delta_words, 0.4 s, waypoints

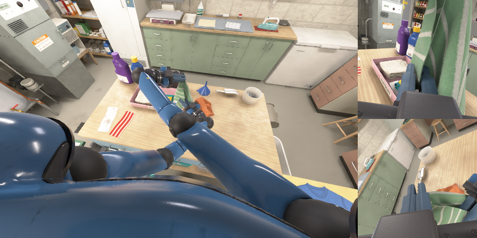R 20 434 531, 89 32 32, 15 45 -88, 4. L 20 596 516, -65 -3 76, 76 0 65, 12. Base. Camera 851, 0 85 53, 100 0 0

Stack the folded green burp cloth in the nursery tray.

R right 0 tipaway 0 open 2 L near 3 tipaway 0 B500500500
